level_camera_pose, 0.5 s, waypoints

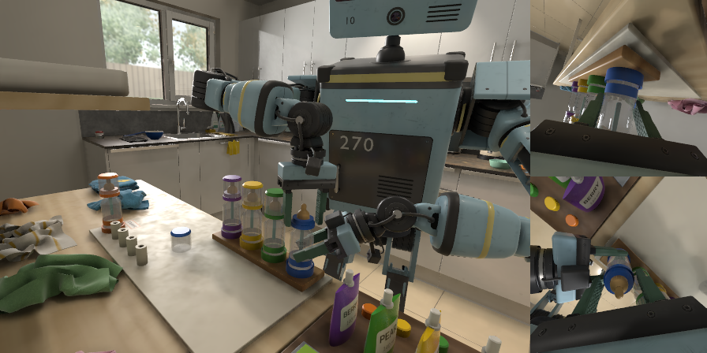R 89 233 553, 0 100 -1, -98 0 -20, 60. L 89 305 552, -85 50 17, -21 -1 -98, 50. Base. Camera 380, 1 25 97, 100 -3 0
R522558388500600499402500480060 L522576388415550517479499402050 B500500500

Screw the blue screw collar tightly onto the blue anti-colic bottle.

R522558388500600500423500437044 L522576388415551517479499402040
